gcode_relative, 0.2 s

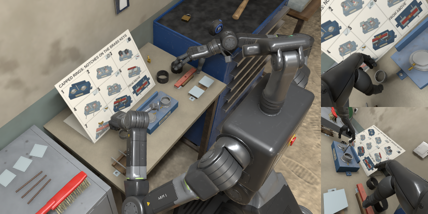R 443 -227 116, 27 31 -91, 61 68 41, 96, tips 15 -12 123, 24 105 124, 6 106 125, -10 40 66, -21 39 60. L 476 168 48, 5 1 -100, -99 13 -5, 58, tips 15 -10 124, 23 -83 126, 6 -83 125, -10 -40 66, -21 -39 59. Base. Camera -118 660 1157, 39 -48 -78, -77 -63 0

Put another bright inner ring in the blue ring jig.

T2 G91 G1 X2.0 Y-0.8 Z-6.4 A-0.4 B1.7 C3.6 S57.9
